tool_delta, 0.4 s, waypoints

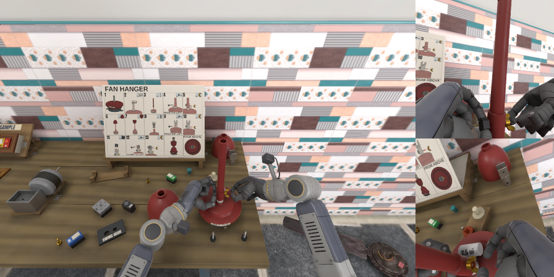R 77 530 404, -84 53 -10, 14 40 91, 6, tips 17 32 107, 19 62 108, 6 44 65, -10 42 58, -22 41 52. L 29 528 412, 81 47 34, 0 59 -81, 5, tips 16 -32 107, 18 -60 108, 6 -45 63, -10 -43 56, -22 -41 51. Base. Head 0 36. Camera 1378, 0 59 81, 100 0 0

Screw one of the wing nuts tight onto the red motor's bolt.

R499504498480499436501t500500500i499500500m500500509r500498507l501499506 L500503500479499471495t500485493i504517489m500500500r500501501l500500500 B500500500 E501503
